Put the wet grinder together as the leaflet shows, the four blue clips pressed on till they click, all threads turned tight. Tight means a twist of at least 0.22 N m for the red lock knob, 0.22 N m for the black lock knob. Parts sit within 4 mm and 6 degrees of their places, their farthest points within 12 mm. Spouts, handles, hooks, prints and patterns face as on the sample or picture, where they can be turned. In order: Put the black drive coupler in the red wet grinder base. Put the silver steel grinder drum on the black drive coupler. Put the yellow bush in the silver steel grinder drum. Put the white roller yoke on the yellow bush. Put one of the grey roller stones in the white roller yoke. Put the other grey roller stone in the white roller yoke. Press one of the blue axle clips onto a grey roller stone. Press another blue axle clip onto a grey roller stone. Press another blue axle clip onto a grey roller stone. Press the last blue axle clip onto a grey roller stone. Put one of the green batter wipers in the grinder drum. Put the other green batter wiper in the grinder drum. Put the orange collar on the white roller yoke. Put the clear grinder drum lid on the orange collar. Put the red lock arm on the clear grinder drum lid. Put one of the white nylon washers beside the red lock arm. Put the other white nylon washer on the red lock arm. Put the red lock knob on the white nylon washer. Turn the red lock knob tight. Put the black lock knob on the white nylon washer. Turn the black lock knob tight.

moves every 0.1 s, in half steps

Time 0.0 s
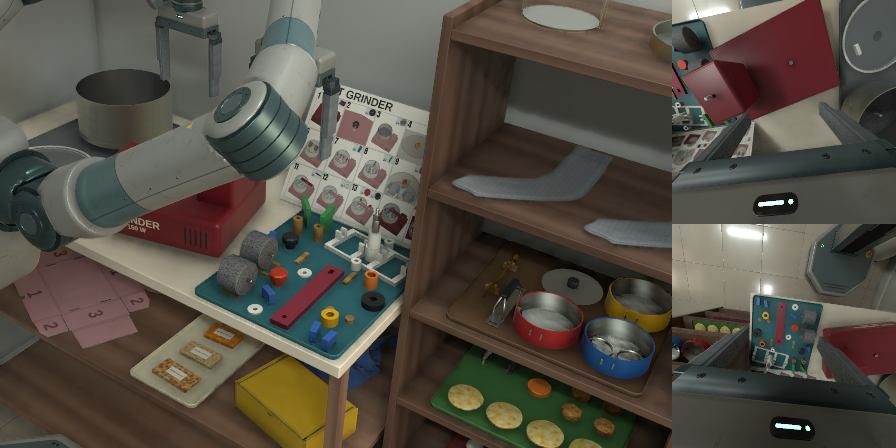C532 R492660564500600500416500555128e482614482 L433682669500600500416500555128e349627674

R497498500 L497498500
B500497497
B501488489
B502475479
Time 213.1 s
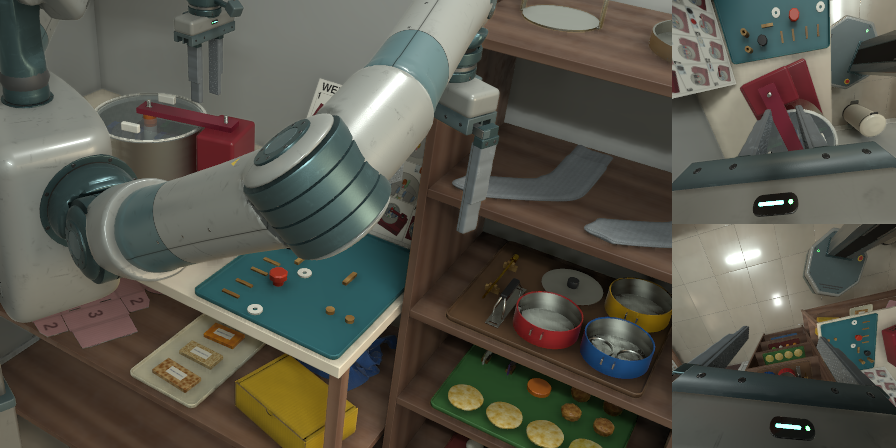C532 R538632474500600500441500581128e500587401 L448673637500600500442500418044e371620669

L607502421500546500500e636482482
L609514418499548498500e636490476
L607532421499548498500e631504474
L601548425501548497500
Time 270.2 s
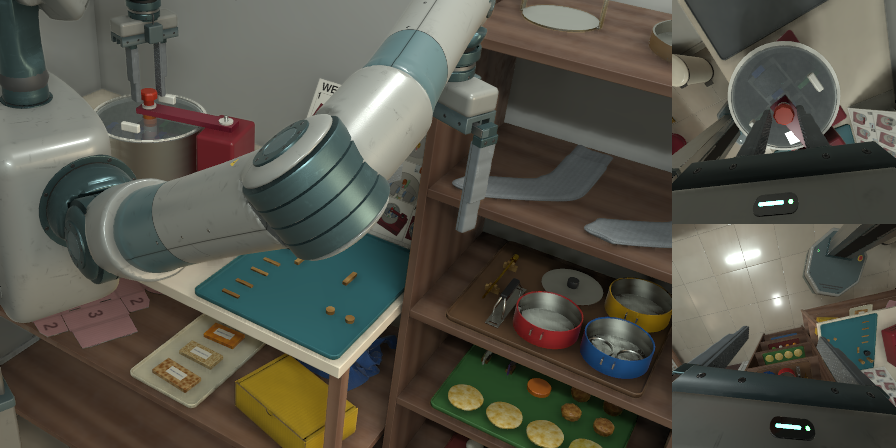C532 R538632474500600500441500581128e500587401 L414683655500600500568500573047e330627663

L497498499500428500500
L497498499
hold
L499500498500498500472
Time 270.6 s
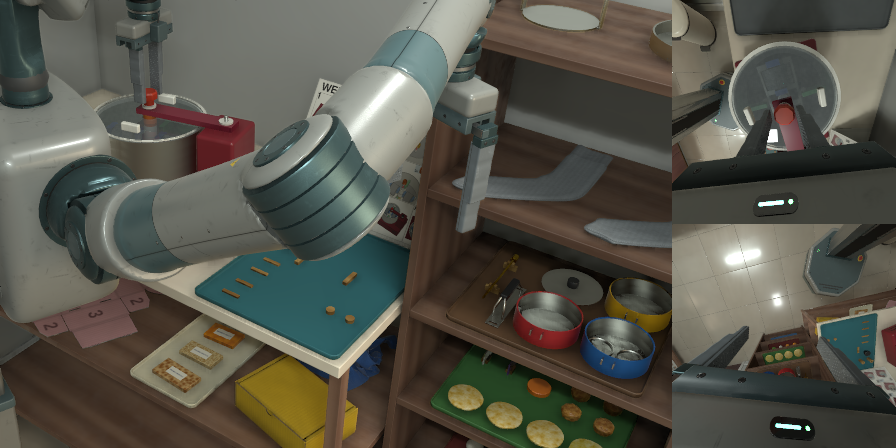C532 R538632474500600500441500581128e500587401 L414683655500600500542500591047e330627663

hold
hold
hold
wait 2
L497508499500516500500
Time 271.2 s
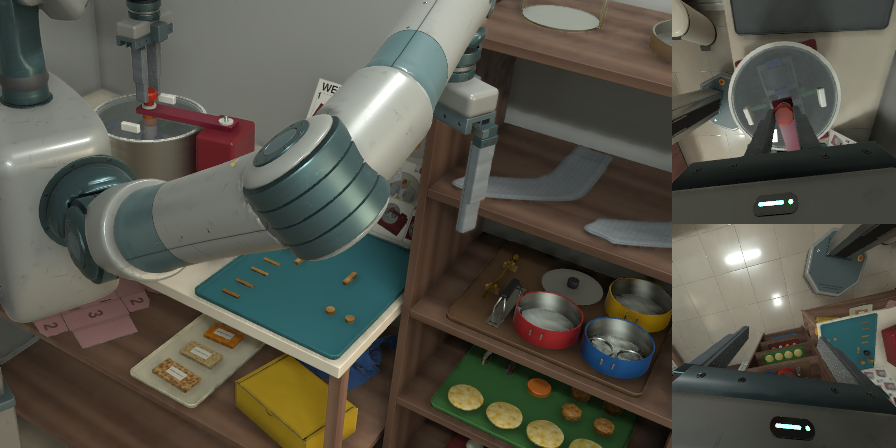C532 R538632474500600500441500581128e500587401 L414683655500600500542500591033e330627663

L497516499500536500500
L497518499500572500500e498504501
L497518499500606500500e498504501
L497518499500628500500e498506501
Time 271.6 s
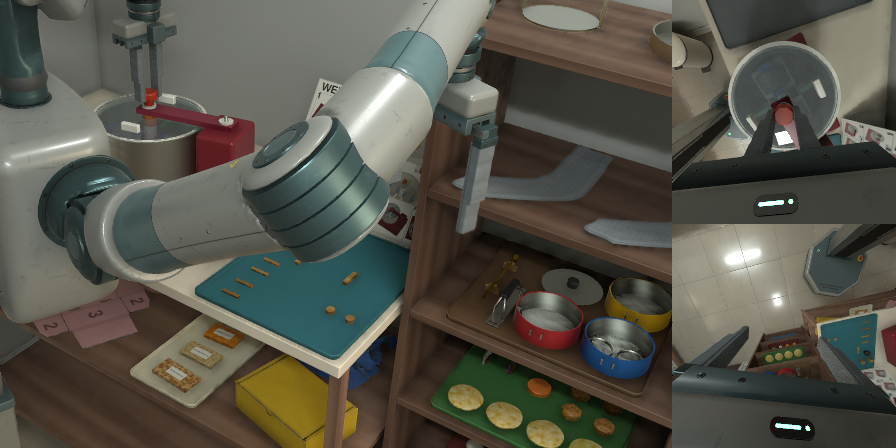C532 R538632474500600500441500581128e500587401 L414683655500600500569500572033e330627663

L497518499500638500500e498508501
L497518499499640498500e496510499
L497518499499642498500
L497518499499642498500
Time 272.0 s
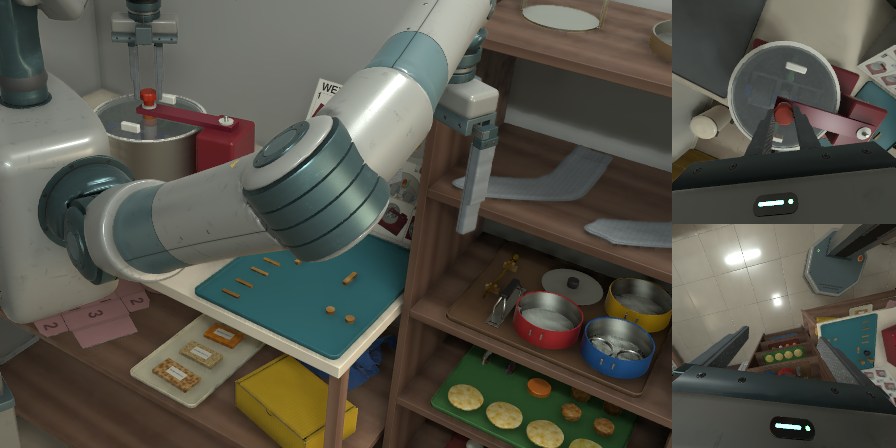C532 R538632474500600500441500581128e500587401 L414683655500600501600500502033e330627663

L498518501497642499500
L500518500497642499500
L500518500497642499500e498508501
L499518498499642498500e496506499
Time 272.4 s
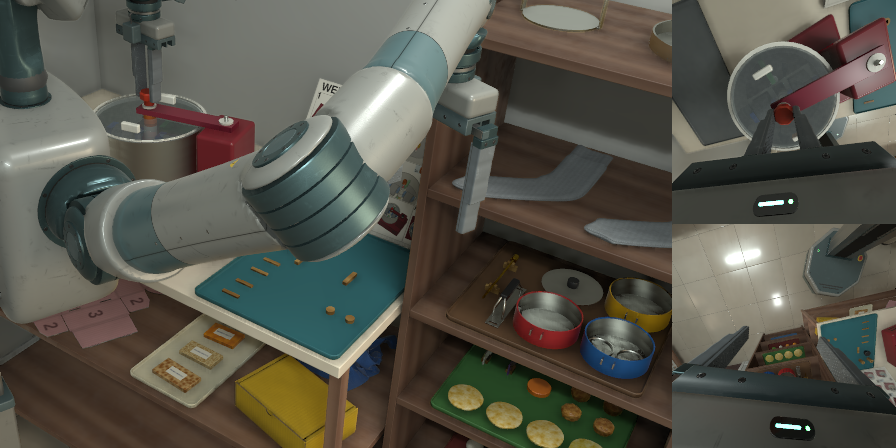C532 R538632474500600500441500581128e500587401 L414683655499600500571501430033e331628663

L499518498499642498500e496508499
L499518498499642498500e496510499
L499518498497642499500e494512500
L499518498497642499500e496510499
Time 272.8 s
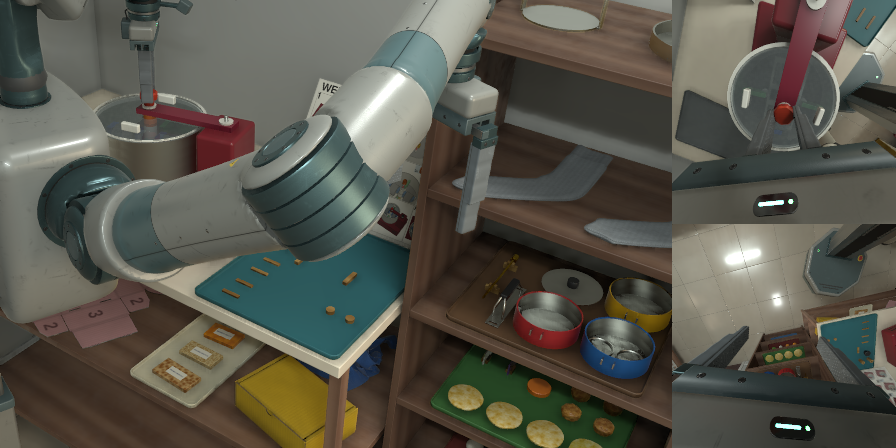C532 R538632474500600500441500581128e500587401 L414683655500600501498501400033e331628663

L499518498497642499500
L499518498497642499500
L499518496498642501500
L499518496498642501500
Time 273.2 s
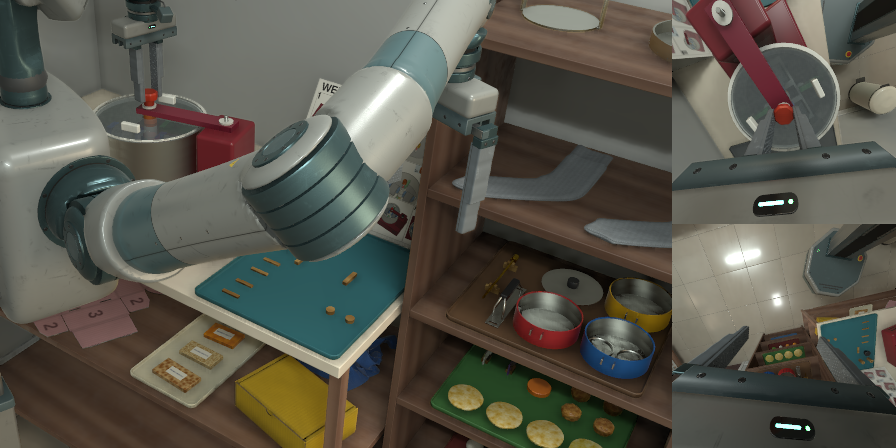C532 R538632474500600500441500581128e500587401 L414683655500600501427500432033e331630663

L499518496498642501500e498506501
L499518496498642501500e496502499
L499518496498642501500
L499518496498642501500
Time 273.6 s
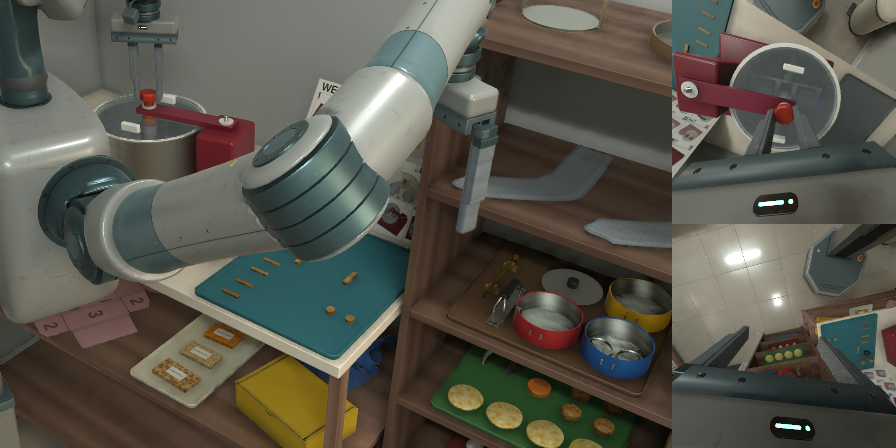C532 R538632474500600500441500581128e500587401 L414683655500600501400500505033e331630663

L499518496498642501500
L497518497498642501500
L497516497498636501500e498508501
L497508497498612501500e500502500
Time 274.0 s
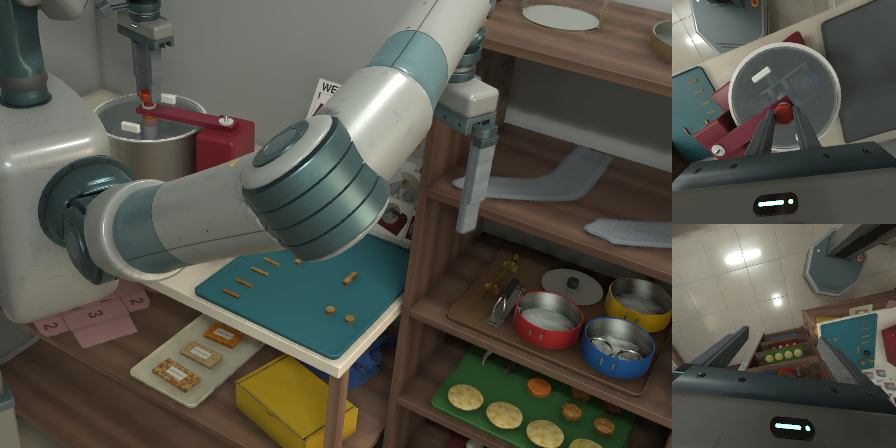C532 R538632474500600500441500581128e500587401 L414683655500600501434500575033e331631664

L497500497498582501500e500498500
L497498497498548501500
hold
hold
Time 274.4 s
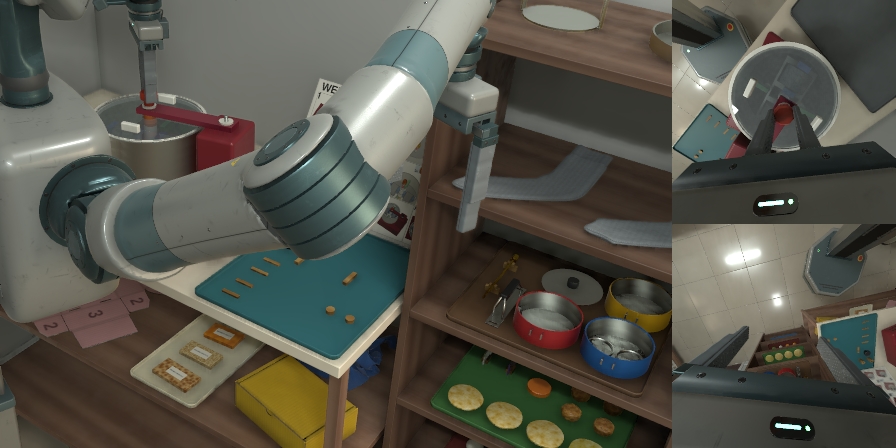C532 R538632474500600500441500581128e500587401 L414683655500600500465500594033e331631664

L497498497500502500500
hold
hold
L499498496500500500514
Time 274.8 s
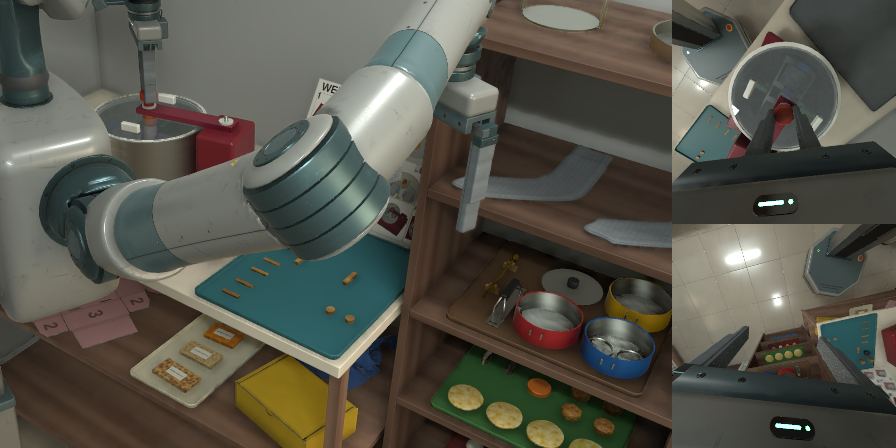C532 R538632474500600500441500581128e500587401 L414683655500600500466500594033e330631663

hold
hold
hold
L498498501500476500500
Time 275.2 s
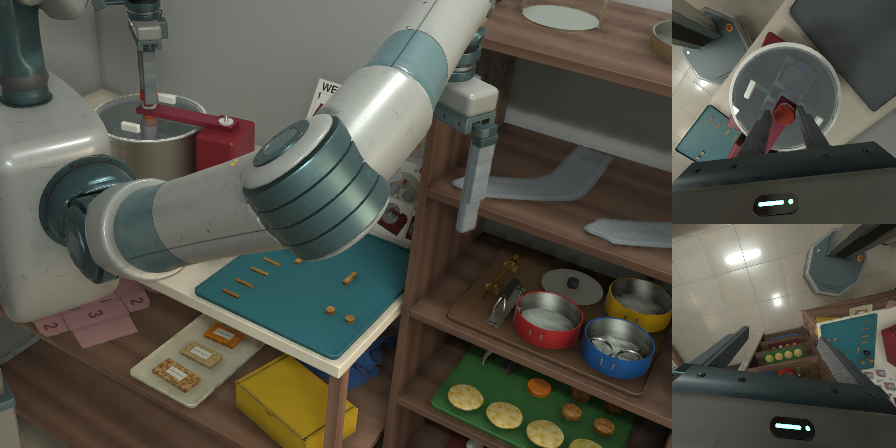C532 R538632474500600500441500581128e500587401 L414683655500600500466500594047e330631663

L498500501500434500500
L497500499500396500500
L497498499500374500500e502494499
L499498498500366500500
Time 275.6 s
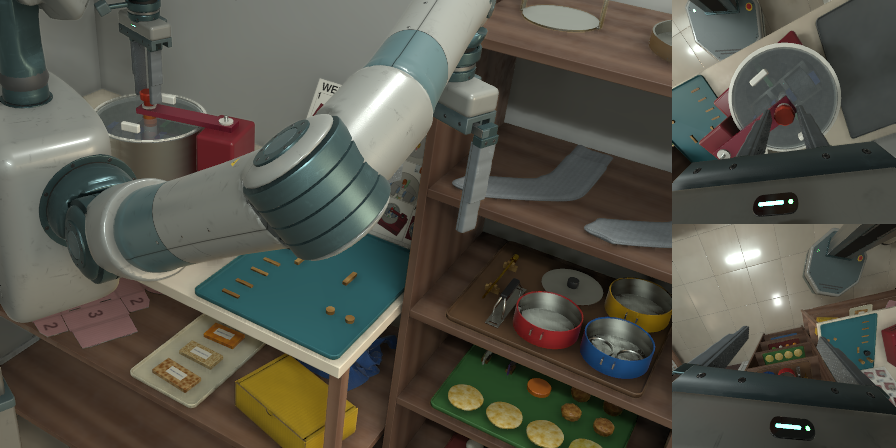C532 R538632474500600500441500581128e500587401 L414683655500600500427500568047e331631663

L499498498500364500500
L499498498500362500500
L497498499499362498500e499494498
L497498499499362498500
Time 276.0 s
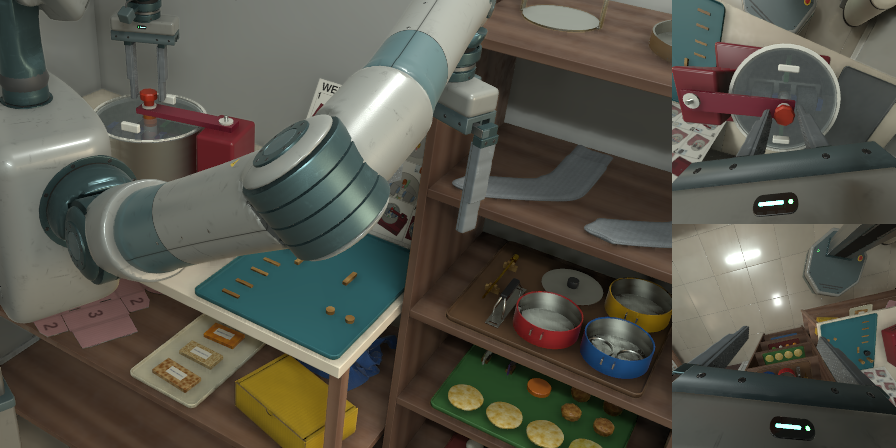C532 R538632474500600500441500581128e500587401 L414683655500600500400500497047e331630663

L497498499499364498500
L497500499500364500500
L499500498500364500500e502492499
L499500498500362500500
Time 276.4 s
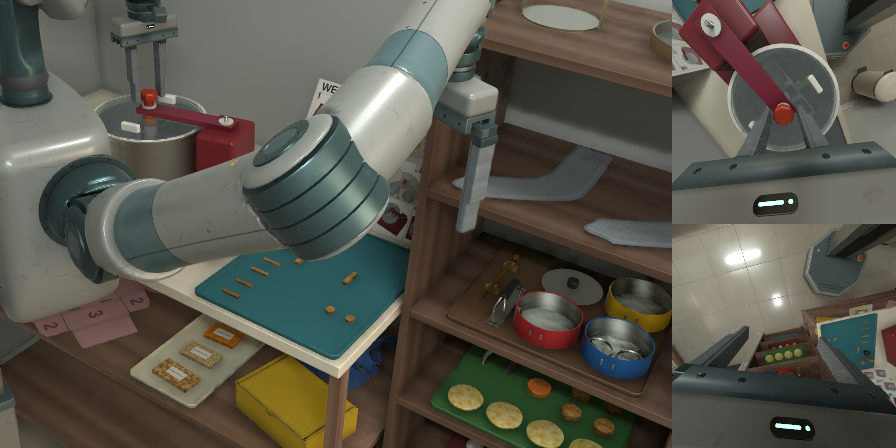C532 R538632474500600500441500581128e500587401 L414683655500600500431500427047e330630663

L499498498500362500500
L499498498500362500500
L497498499500364500500
L497498499500364500500e497494499
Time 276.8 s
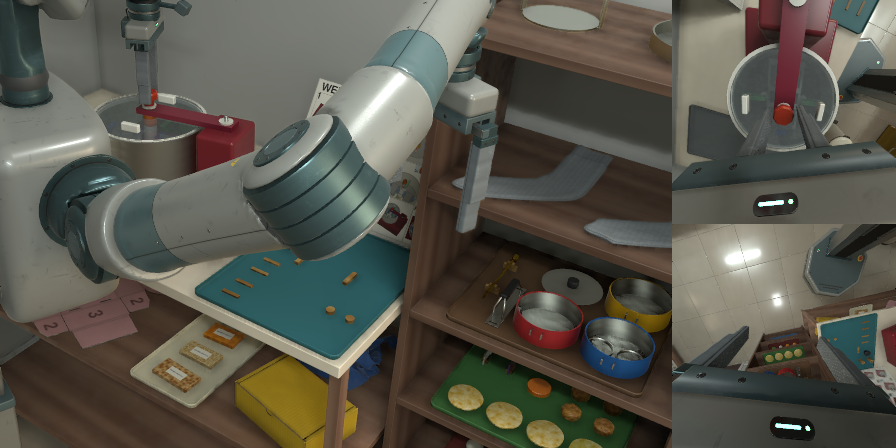C532 R538632474500600500441500581128e500587401 L414683655500600500503500400047e330629663

L497500499500364500500
L499498498500362500500
L499498498500362500500
L499498498500362500500e502492499
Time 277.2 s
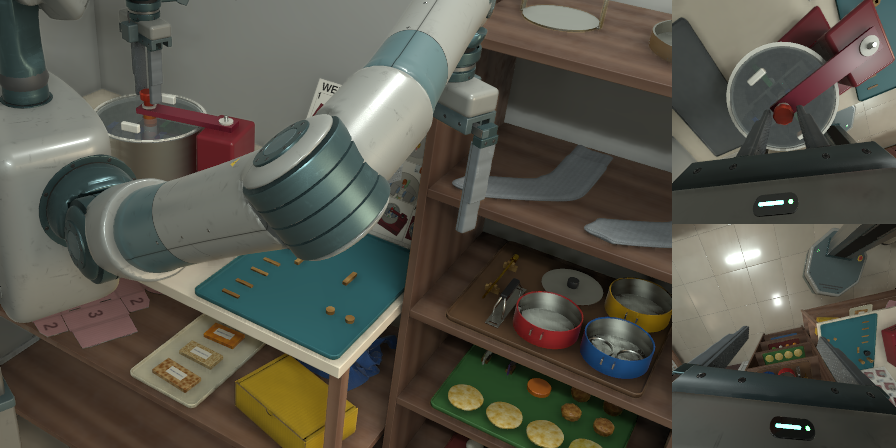C532 R538632474500600500441500581128e500587401 L414683655500600500573500432047e330628663

L497498499500362500500
L497498499500364500500
L497498499500364500500
L497500499500364500500e504494499
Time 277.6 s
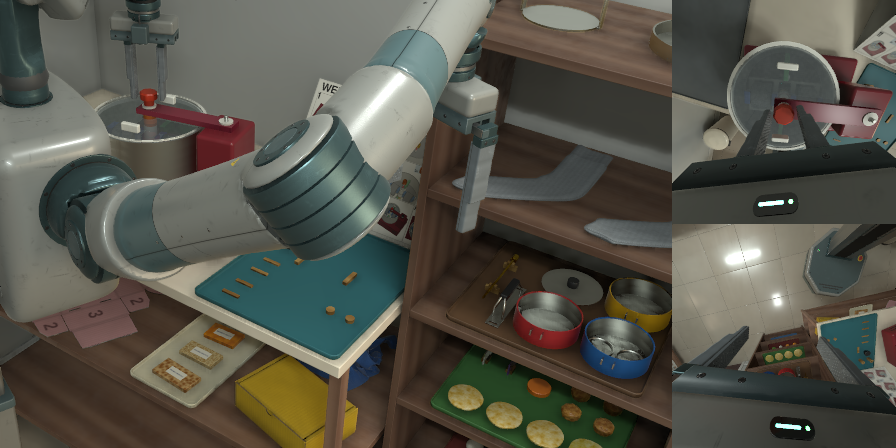C532 R538632474500600500441500581128e500587401 L414683655500600500600500503047e330628663

L499500498500362500500
L499498498500362500500
L499498498500362500500e502492499
L497498499500386500500
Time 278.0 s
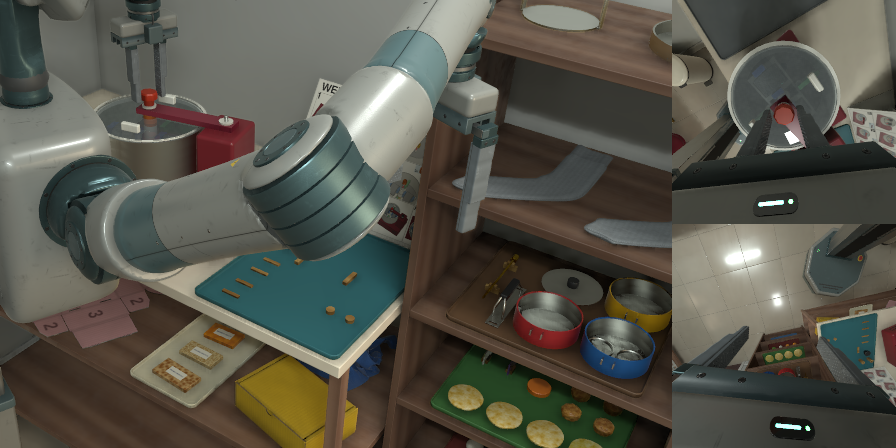C532 R538632474500600500441500581128e500587401 L414683655501600500568500573047e330627662

L497498499500428500500
hold
hold
L499498498500498500472
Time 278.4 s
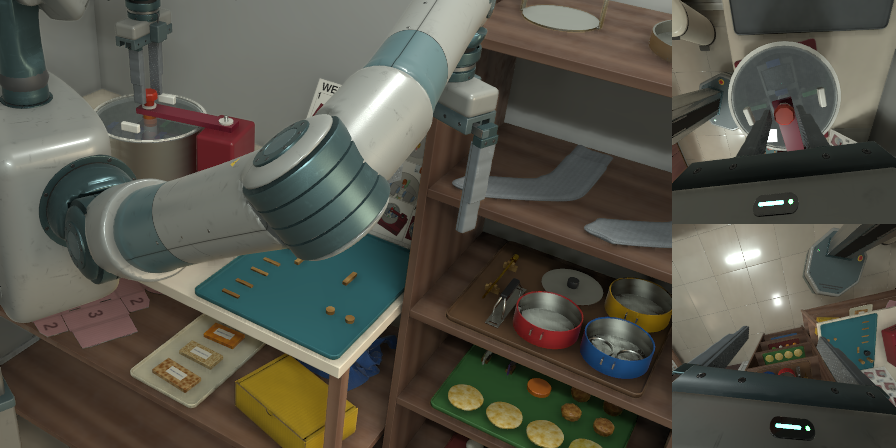C532 R538632474500600500441500581128e500587401 L414683655500600500542500591047e330627662

hold
hold
hold
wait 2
L497508497500516500500
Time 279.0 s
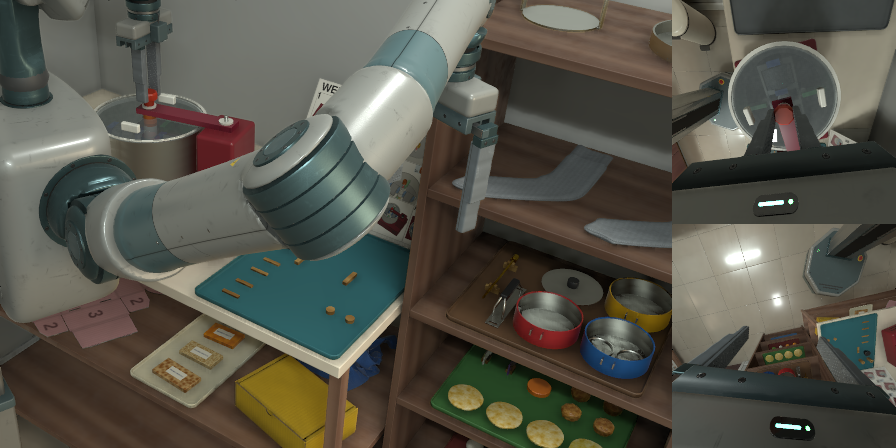C532 R538632474500600500441500581128e500587401 L414683655500600500542500591033e330627662

L497516497500536500500
L497518497500570500500
L497520499500598500500e498506501
L497520499498618501500
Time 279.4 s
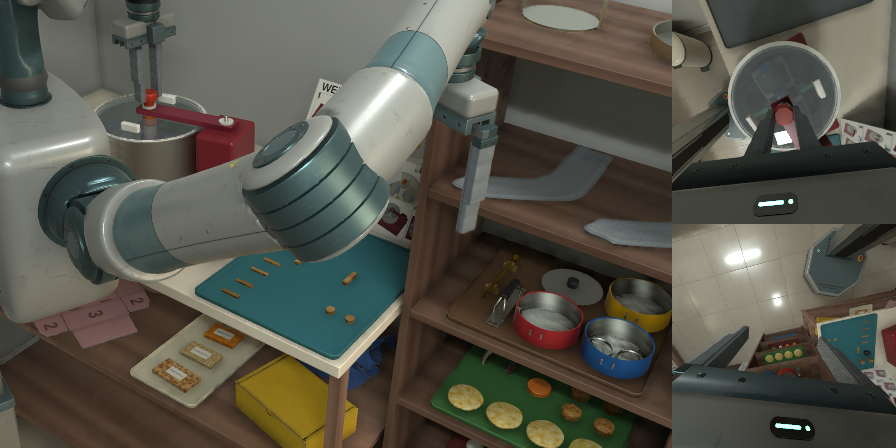C532 R538632474500600500441500581128e500587401 L414683655500600501568499573033e330627663

L497520499498626501500
L497520499500628500500
L497520499500628500500
L497520499500630500500e498508501
